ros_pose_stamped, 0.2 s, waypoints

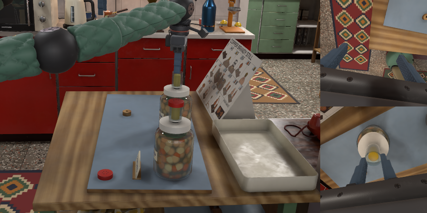R 932 256 252, 0 0 -100, -14 -99 0, 31. L 618 683 376, 0 0 -100, 0 -100 0, 110. Camera 862 -1163 661, 1 93 -36, 100 0 4
right_pose: {position: {x: 0.9320, y: 0.2556, z: 0.2516}, orientation: {x: 0.997, y: -0.071, z: -0.001, w: 0.001}}
right_gripper: {position: 0.0307}
left_pose: {position: {x: 0.6179, y: 0.6829, z: 0.3764}, orientation: {x: -1.000, y: 0.000, z: 0.000, w: 0.000}}
left_gripper: {position: 0.1100}

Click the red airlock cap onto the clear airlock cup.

right_pose: {position: {x: 0.9316, y: 0.2553, z: 0.2558}, orientation: {x: 0.998, y: -0.071, z: -0.001, w: 0.001}}
left_pose: {position: {x: 0.6180, y: 0.6829, z: 0.3764}, orientation: {x: -1.000, y: 0.000, z: 0.000, w: 0.001}}
